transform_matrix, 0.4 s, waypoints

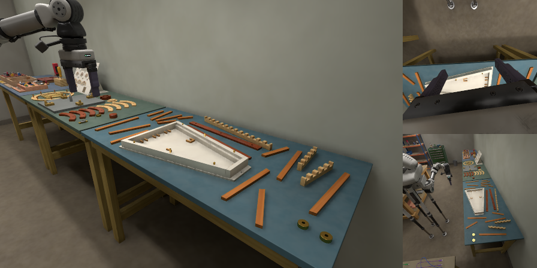R 554 0 316, 0 0 -100, 0 100 0, 110. Base. Camera 140 -697 468, 78 49 -39, 53 -85 -1
matrix: -1.000 0.000 0.004 0.554 0.000 1.000 -0.002 0.000 -0.004 -0.002 -1.000 0.316; gripper: 0.110
base: 0.000 0.000 0.000

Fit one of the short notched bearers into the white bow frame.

matrix: -1.000 0.000 0.001 0.556 0.000 1.000 -0.001 -0.001 -0.001 -0.001 -1.000 0.314
base: 0.070 -0.021 -0.043
